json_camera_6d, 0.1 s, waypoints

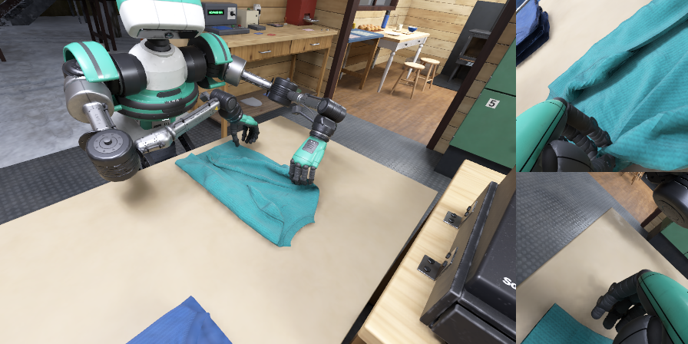R -62 -115 959, -6 77 63, 61 -47 64, 27, tips 13 25 124, 23 69 126, 4 66 125, -13 68 122, -28 67 109. L 123 19 805, -4 76 64, 63 -48 61, 0, tips 18 -45 122, 23 -58 127, 3 -52 124, -13 -49 122, -28 -51 109. Base. Camera 1331, 9 -79 -61
{"right": {"position": [-0.062, -0.115, 0.959], "rotation": [-0.788, -0.426, 0.445, 0.613, -0.468, 0.637], "gripper": 0.027, "thumb": [0.013, 0.025, 0.124], "index": [0.023, 0.069, 0.126], "middle": [0.004, 0.066, 0.125], "ring": [-0.013, 0.068, 0.122], "little": [-0.028, 0.067, 0.109]}, "left": {"position": [0.123, 0.019, 0.805], "rotation": [-0.779, -0.429, 0.457, 0.626, -0.482, 0.613], "gripper": 0.000, "thumb": [0.018, -0.045, 0.122], "index": [0.023, -0.058, 0.127], "middle": [0.003, -0.052, 0.124], "ring": [-0.013, -0.049, 0.122], "little": [-0.028, -0.051, 0.109]}, "base": [0.000, 0.000, 0.000]}

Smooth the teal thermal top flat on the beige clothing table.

{"right": {"position": [-0.061, -0.113, 0.962], "rotation": [-0.789, -0.424, 0.444, 0.611, -0.469, 0.638], "gripper": 0.036, "thumb": [0.014, 0.021, 0.124], "index": [0.022, 0.073, 0.126], "middle": [0.003, 0.072, 0.125], "ring": [-0.013, 0.072, 0.122], "little": [-0.028, 0.072, 0.109]}, "left": {"position": [0.123, 0.019, 0.805], "rotation": [-0.783, -0.428, 0.452, 0.620, -0.474, 0.625], "gripper": 0.000, "thumb": [0.020, -0.071, 0.108], "index": [0.020, -0.035, 0.116], "middle": [0.005, -0.046, 0.120], "ring": [-0.013, -0.049, 0.122], "little": [-0.028, -0.052, 0.109]}, "base": [0.000, 0.000, 0.000]}
